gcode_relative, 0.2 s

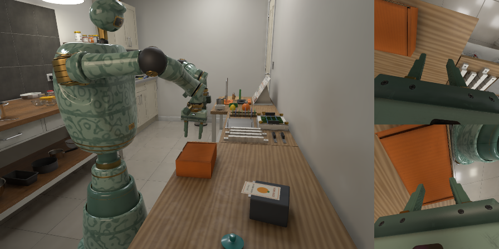R 448 3 150, -9 2 -100, -100 0 9, 54. L 470 199 182, 9 -1 -100, 0 100 -1, 45. Base. Camera 651 -993 500, -21 94 -28, 98 22 -3

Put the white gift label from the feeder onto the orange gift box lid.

T1 G91 G1 X21.3 Y-40.2 Z7.4 A1.7 B-9.3 C0.1 S40.0
